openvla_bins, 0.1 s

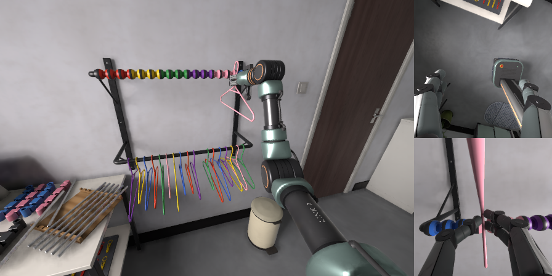R 133 -258 689, -25 -23 94, -97 9 -24, 2, tips 0 -10 145, 12 9 146, -12 9 146. L -494 280 80, 0 92 39, 87 -20 46, 126, tips 0 75 145, 12 -74 147, -12 -74 147. Base. Head -30 23. Camera 642, 0 -92 -39

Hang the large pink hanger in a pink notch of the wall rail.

126 126 133 127 128 128 0 128 128 128 128 128 128 128 128 128 128 128 128 128 128 128 255 128 128 128 128 128 128 128 128 128 128 128 128 128 128
